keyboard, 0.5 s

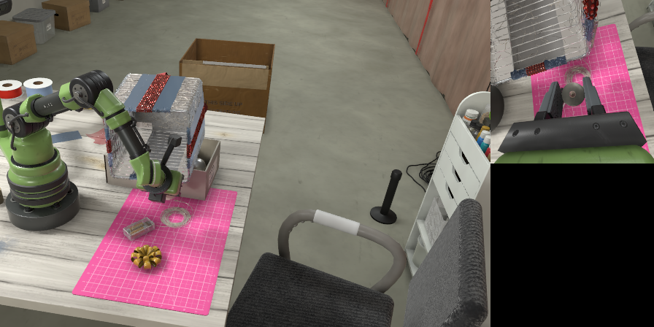R -139 658 893, 11 71 70, 99 -1 -15, 36. Camera 791, 4 54 84, 100 -8 0

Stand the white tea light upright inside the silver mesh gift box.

> a48 r9 w22 i1 q8 x6
